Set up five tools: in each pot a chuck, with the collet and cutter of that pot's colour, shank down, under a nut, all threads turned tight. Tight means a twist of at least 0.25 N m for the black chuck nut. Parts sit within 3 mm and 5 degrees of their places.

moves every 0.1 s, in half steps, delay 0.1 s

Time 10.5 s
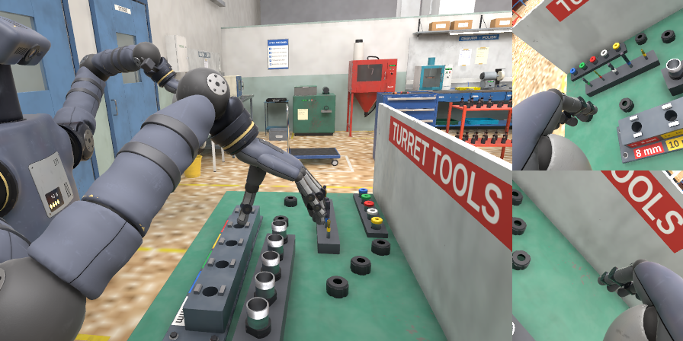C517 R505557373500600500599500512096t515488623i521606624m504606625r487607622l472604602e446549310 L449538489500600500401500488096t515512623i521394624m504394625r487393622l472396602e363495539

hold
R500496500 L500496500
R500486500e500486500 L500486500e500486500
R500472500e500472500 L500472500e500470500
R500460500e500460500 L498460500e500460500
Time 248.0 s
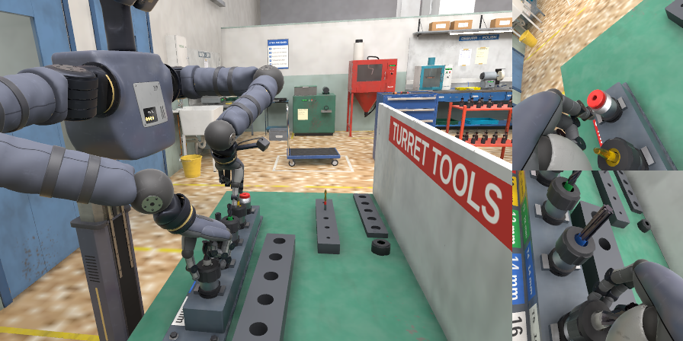C517 R470595396500600500576500565042t515517624i525574625m507574625r490543556l478542551e388514348 L481586470500600500490500401070t515512623i516399625m506456575r490460566l479461560e506510510

R502500500500552502500
R502500498500552500500
R502500498500552500500
R504500498500552500500
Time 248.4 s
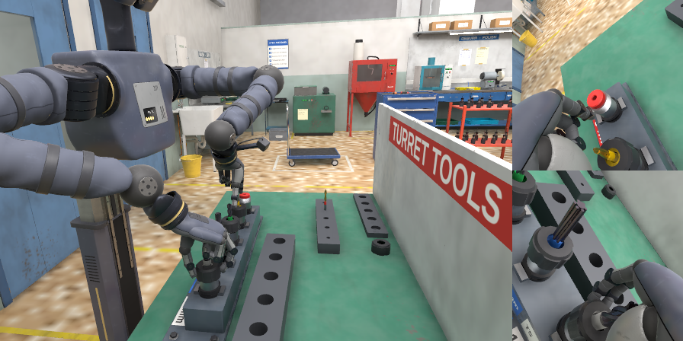C517 R470595396500600500595500532041t513518624i525574625m507575625r490543556l478542551e386514348 L481586470500600500490500401070t515512623i516399625m506456575r490460566l479461560e506510510

R504500498500550500500
R504500496500534498500t510532491
hold
Rt514533491
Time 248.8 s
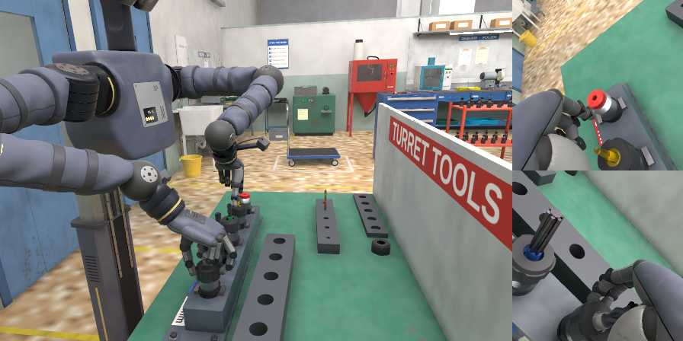C517 R470595396500600501600500506041t509518624i525573625m507575625r490543556l478542551e387515348 L481586470500600500490500401070t515512623i516399625m506456575r490460566l479461560e506510510

hold
R500500500500500500500
Rt515533491i496485497
hold
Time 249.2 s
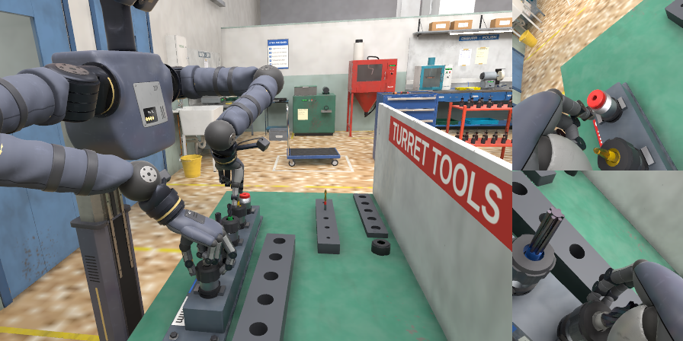C517 R470595396500600501600499507041t510518624i525573625m507575625r490543556l478542551e387515348 L481586470500600500490500401070t515512623i516399625m506456575r490460566l479461560e506510510

Rt516533491
Rt513528493i497487497m499487496 Lt500496501i500501500
R502500498500506500500t506512499i498494499m500494499 L500492500t500488501i500510500
R504500496498510500500t499500500i500501500m500501500 L500482500t500487501i500510500
Rt499499500i500502500m500502500 L502476500t500489500
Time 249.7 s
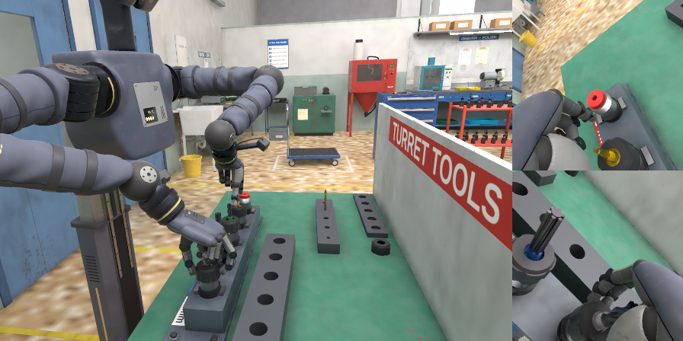C517 R470595396500600501600500507042t511517624i525573625m507575625r490543556l478542551e387515348 L481586470500600500490500401064t515508624i516403626m506456575r490460566l479461560e506510510

Rt499498500i501503500m500504500 L502478500500498500500t499490499i499508499
Rt500497500i500504500m500504500 L500486500500482500500t499488500i499511500
R500500500t502491499i500510500m500510500r500498503l500499503 L500494500500460500500t500487500i500512500
R500498500t503493500i499508500m500507500r500499503 L500498500500432502500t500488500i500512500e508514524
